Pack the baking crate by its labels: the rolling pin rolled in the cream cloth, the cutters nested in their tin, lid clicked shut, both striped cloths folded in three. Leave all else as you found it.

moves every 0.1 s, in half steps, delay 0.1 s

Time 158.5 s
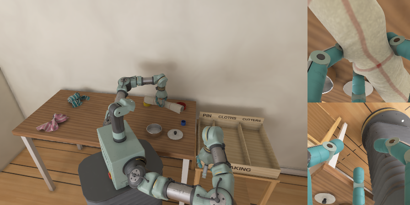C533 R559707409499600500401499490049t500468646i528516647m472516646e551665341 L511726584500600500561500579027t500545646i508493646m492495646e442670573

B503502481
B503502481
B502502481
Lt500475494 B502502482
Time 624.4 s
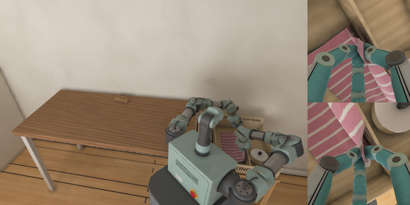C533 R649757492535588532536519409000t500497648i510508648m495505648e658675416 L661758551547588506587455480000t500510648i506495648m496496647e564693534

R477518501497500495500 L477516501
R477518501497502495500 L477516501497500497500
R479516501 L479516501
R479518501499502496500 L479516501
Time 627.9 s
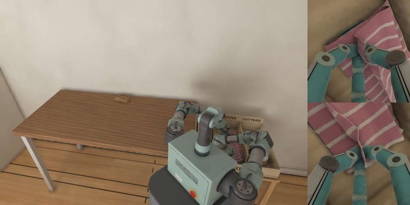C533 R630778495550584522534504406000t500497648i510508648m495505648e638687439 L642778555552586498584449483000t500509648i506495648m496496647e547705540

hold
hold
hold
hold
hold
hold
hold
hold
hold
hold
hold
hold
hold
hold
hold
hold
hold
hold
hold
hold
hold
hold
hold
Rm521486484
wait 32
R499498498 L497496497
R495496497 L495496497
R492496498 L490496498
R488496499 L490496500
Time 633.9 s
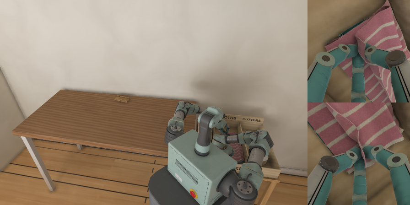C533 R630778495550584522534504406000t500497648i510508648m495505648e638687439 L642778555552586498584449483000t500509648i506495648m496496647e546705540

R487496501 L488494499
R485496501 L485494501
R488496499 L486494499
R488496499 L486494499
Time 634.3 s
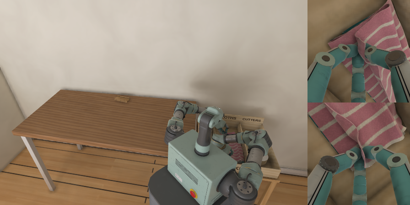C533 R628778496550584522534504406000t500497648i510508648m495505648e637687440 L640778555552586498584449483000t500509648i506495648m496496647e544704541

R490496498 L490496498
R492496498 L492496498
hold
hold
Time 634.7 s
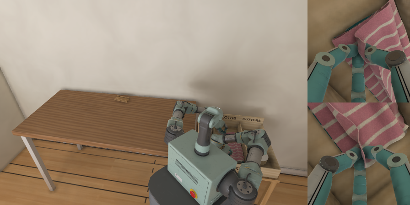C533 R626778496550584522534504406000t500497648i510508648m495505648e636687440 L638777555552586498584449483000t500509648i506495648m496496647e543704541

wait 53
R500498498 L501496496
R505498497 L505496497
R507498496 L507496496
R512498494502500499500 L512498494500500498500
R512498494 L512498493
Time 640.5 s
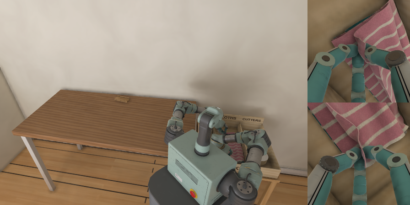C533 R627778496550584522534504406000t500497648i510508648m495505648e636687440 L639777555552586498584449483000t500509648i506495648m496496647e543704541

R514498495 L514498493
R514498495 L514496495500500498500
R514498495500500498500 L512498494
R510498494 L509498496
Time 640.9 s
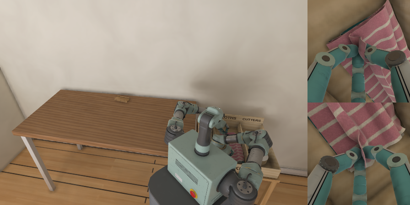C533 R629778495550583523534505406000t500497648i510508648m495505648e637687439 L641778555552585498584448483000t500509648i506495648m496496647e545705540

R507498496 L505498495
hold
hold
hold
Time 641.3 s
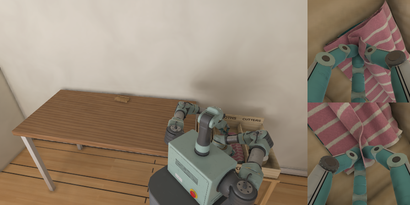C533 R631778495551583523534505406000t500497648i510508648m495505648e638687439 L643778555553585498583448483000t500509648i506495648m496496647e546705540

hold
hold
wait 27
R500492498 L501490496
R502486499502498500500 L503484495
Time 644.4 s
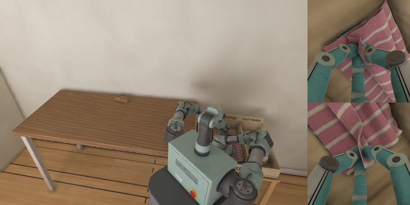C533 R631778495551583523534505406000t500497648i510508648m495505648e638687439 L643778555553585498583448483000t500509648i506495648m496496647e546705540

R507478497501498502500 L506476493502500500500
R509472498 L508472494
R511468496501500504500 L508466492
R511466496503500503500 L510464492503500503500
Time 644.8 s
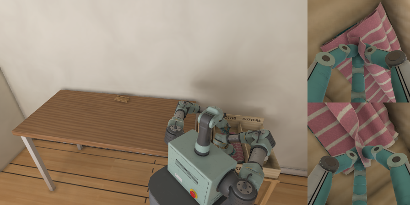C533 R632775495550583524535506407000t500497648i510508648m495505648e640685437 L644775554553585498584448482000t500509648i506495648m496496647e547704540

R515466495503500505500 L514464491
R519466496505498505500 L518466492503498503500
R524468493503498507500 L521470490
R527470492504498507500 L525470491504498501500
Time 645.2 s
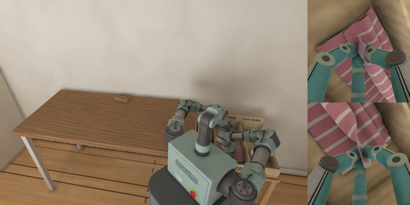C533 R635770495547584526535508407000t500497648i510508648m495505648e643681435 L646769553551586500584449482000t500509648i506495648m496496647e549700540

R527470492 L525470489504500501500
R527472492505498505500 L525470491504500501500
R527472492503498505500 L524470493504500501500
R527472492504498507500 L525470491
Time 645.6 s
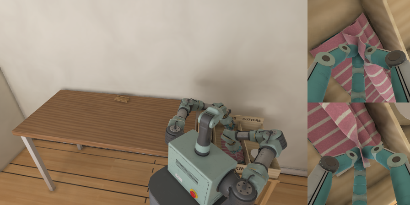C533 R639766494545585528536511407000t500497648i510508648m495505648e648678430 L650765552551586501585450481000t500509648i506495648m496496647e552697539

R527470492503498507500 L527470492504498501500
R529470492504498507500 L527470492504498501500
R529474490503498507500 L529472490503498503500
R529478490504498507500 L527476490
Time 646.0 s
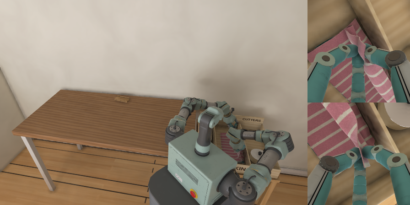C533 R644761493540586530537515408000t500497648i510508648m495505648e652676424 L655760552550586504585451481000t500509648i506495648m496496647e557695538

R531480491503498507500 L529478488503500503500
R531480491504498507500 L531480491
R533480491502498509500 L531480491504500501500
R533480489504498507500 L531480491504498501500
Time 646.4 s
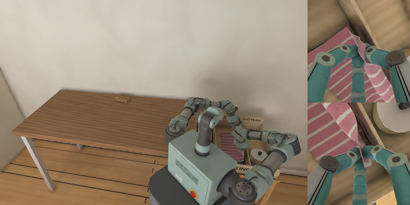C533 R649758492536587532537518409000t500496648i510508648m495505648e657675418 L661757551549587505586453480000t500509648i506495648m496496647e562693535

R533484489503498507500 L531484489
R535490490503500505500 L533490489504498501500
R533498491 L531496489
R529502492501500502500 L527500490
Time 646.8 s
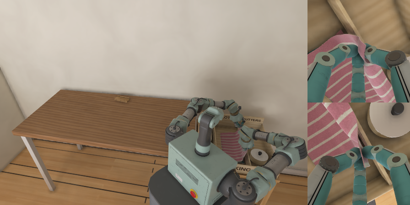C533 R654755491533588534537521409000t500496648i510508648m495505648e661674413 L666755550549587507586453480000t500509648i506495648m496496647e568692532

R522502493 L520500492502500500500
R516500493 L514500493502500500500
R507498496502500500500 L507498496
R503498497
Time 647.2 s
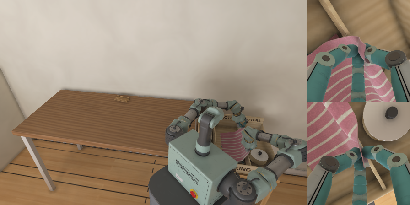C533 R659756491532588534537521410000t500496648i510508648m495505648e663676410 L670756549548587508587454480000t500509648i506495648m496496647e573693529

hold
hold
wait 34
R501500496 L501500496
R503504497 L501502496
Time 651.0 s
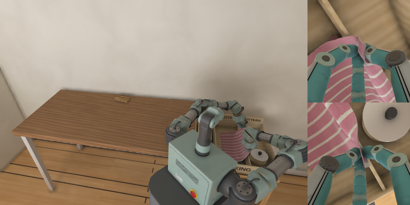C533 R659756491532588535537522410000t500497648i510508648m495505648e663676409 L671756549548587508587454480000t500509648i506495648m496496647e574693528

R499504498500500498500 L497504495
R490502500499500496500 L488500499
R479498501 L477498501499500498500
R472496504497502493500 L470496503
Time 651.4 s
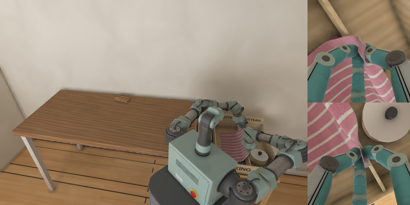C533 R659757491532588535537522410000t500497648i510508648m495505648e663676410 L671757549548587508587454480000t500509648i506495648m496496647e574693528

R469496503497502493500 L469494503
R469496503498502491500 L469494503499500498500
R469498503497502493500 L469496503
R470498503497502493500 L469500501497502497500
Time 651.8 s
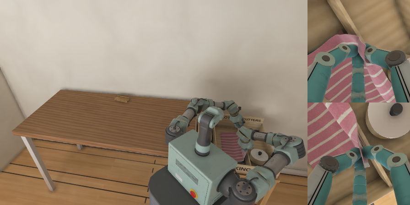C533 R654757491536587533537519409000t500497648i510508648m495505648e660675414 L666757550549587507586453480000t500509648i506495648m496496647e568693532

R470504503496502493500 L471504501
R472508504496502491500 L473508502497502497500
R472514504496502491500 L475512502497500497500
R475514502498502491500 L473514502497500495500
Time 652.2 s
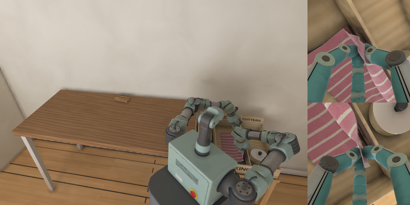C533 R649758492541586530537515408000t500497648i510508648m495505648e656674419 L661758551551586505585451481000t500509648i506495648m496496647e563693535

R473514502497502493500 L473514502
R473514502497502493500 L473512502497502495500
R473514502496502491500 L475512502
R473514502496502491500 L473514500497502497500
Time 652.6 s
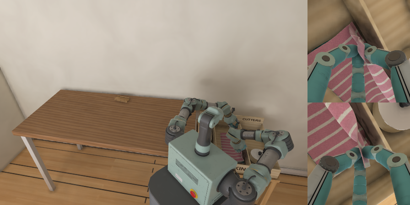C533 R645761493545585529536512408000t500497648i510508648m495505648e652675425 L657761551553585504584449481000t500509648i506495648m496496647e557696537

R472514504496502491500 L475514502497500497500
R475514502496502493500 L475514502497500495500
R475516502496502493500 L475516502497500495500
R477516501497502493500 L475516500497502495500
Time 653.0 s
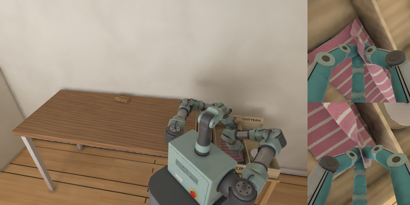C533 R641764494550583526536507407000t500497648i510508648m495505648e647676430 L652764552555584501583447482000t500509648i506495648m496496647e553698539

R475518502497502493500 L477516501
R477518503498502491500 L477516501497502497500
R477518503496502491500 L477518501497500497500
R477516503496502493500 L475516502497500495500
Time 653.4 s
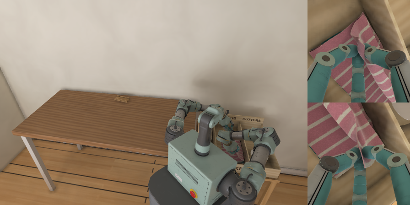C533 R637767495554581524535504406000t500497648i510508648m495505648e642679435 L649767553556583499581444482000t500509648i506495648m496496647e548700540

R477514501497502493500 L477516501
R480514499497502495500 L480512499499502496500
R484512500499502496500 L486508499499502498500
R490508500499502498500 L488506499
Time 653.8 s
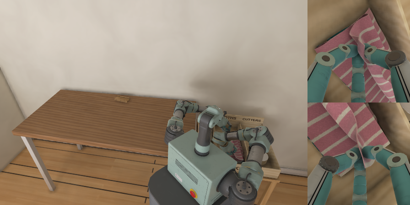C533 R633770495557579521534501406000t500497648i510508648m495505648e637681439 L645770553558581498580442482000t500509648i506495648m496496647e544703541

hold
hold
hold
hold
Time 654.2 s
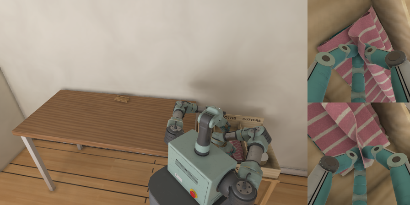C533 R632771496558579520533500406000t500497648i510508648m495505648e635682441 L644771554559581497580442482000t500509648i506495648m496496647e543704541

hold
hold
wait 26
R503492497 L501492496
R505488495501500502500 L505488495
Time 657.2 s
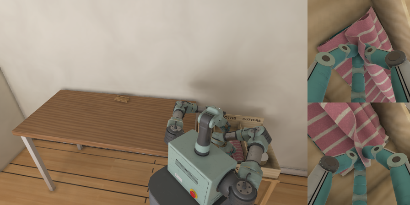C533 R632771495558579521533500406000t500497648i510508648m495505648e635682441 L644771554558581497580442482000t500509648i506495648m496496647e543704541

R510482494 L510482494
R514478493503498505500 L514478495501498502500
R516474493504498507500 L516474493503498503500
R518472492504498507500 L518472494503498505500
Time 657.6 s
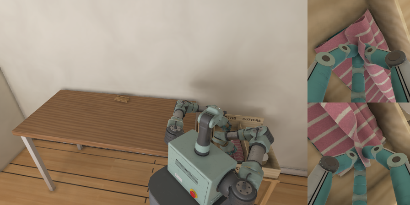C533 R634769495556580522534502406000t500497648i510508648m495505648e637680439 L646769553558581498580443483000t500509648i506495648m496496647e544703541

R521472490504498509500 L520468492503500503500
R520470492504498507500 L520468494503500503500
R520470492504498509500 L518470492503500503500
R520470492504498507500 L518470494503498503500
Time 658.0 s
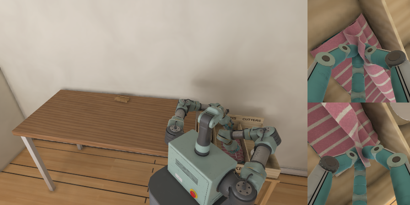C533 R637764494552582524535506406000t500497648i510508648m495505648e642677434 L649764553557583500581444482000t500509648i506495648m496496647e547700540

R521472490504498509500 L520472492503498505500
R523474491504496509500 L522472493
R525478489504496509500 L525476491503500505500
R529482490504498509500 L527482492503500505500
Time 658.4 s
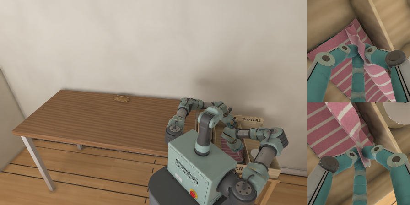C533 R641760493547584527536510407000t500497648i510508648m495505648e648675429 L653760552555584501583446482000t500509648i506495648m496496647e552697539

R529484490504498509500 L529482490505500503500
R531486491504498509500 L531484489505498503500
R531486491506498510500 L529484488505498503500
R531486489506498510500 L529486488505498505500
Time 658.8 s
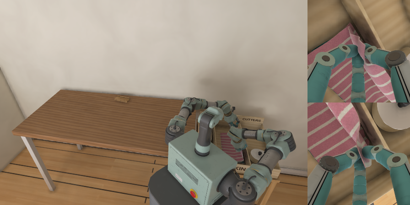C533 R646758492542586529536514408000t500497648i510508648m495505648e653674423 L658758551553585503584449481000t500509648i506495648m496496647e557695537

R531486489506498510500 L529484490
R533486489504498509500 L531486491503500503500
R531490491503498507500 L529490490503498503500
R530496493503498505500 L529496490
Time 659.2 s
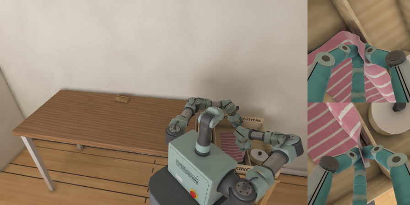C533 R651756491537587532537518409000t500497648i510508648m495505648e658674416 L663756550551586505585451480000t500509648i506495648m496496647e564693534

R529502492 L529500490506498501500
R529506490 L529504490
R529508490 L529508490506500499500
R529510490 L527510490505498497500
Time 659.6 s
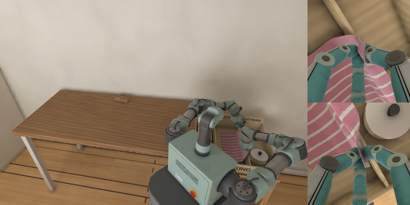C533 R656757490535587534537520409000t500497648i510508648m495505648e661675412 L668757549550586508586453480000t500509648i506495648m496496647e570693531

R529514492 L525512489
R524516493499500498500 L523514491503498495500
R520518494499500496500 L520516492503500495500
R516516493497502493500 L516516493503500495500
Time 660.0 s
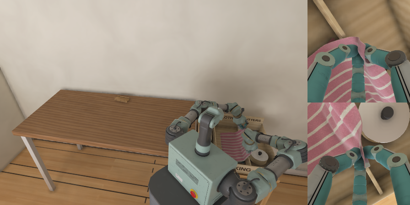C533 R661759490535587533537520409000t500497648i510508648m495505648e663677410 L672759549551586510585452480000t500509648i506495648m496496647e574695528

R512514494 L510514494
R507510496 L505508495501500496500
L501504494
L499500496
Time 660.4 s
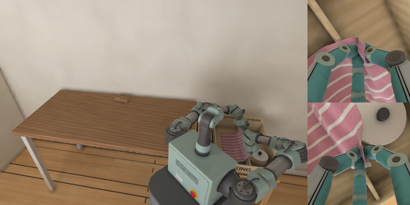C533 R664762489538587532537517409000t500497648i510508648m495505648e663679411 L675762548553584511584450479000t500509648i506495648m496496647e576698527

R499498498500500498500
hold
hold
R499496498500500500500
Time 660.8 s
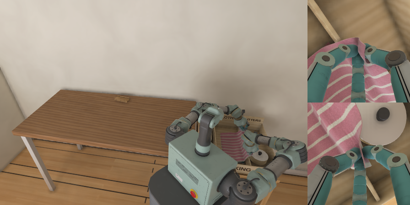C533 R664763489539586532537517409000t500497648i510508648m495505648e663679411 L675762548554584511584449479000t500509648i506495648m496496647e576698527

hold
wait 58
R497494497 L495494497
R494490499500500502500 L492490498500500502500
R490484500 L488484499499500504500
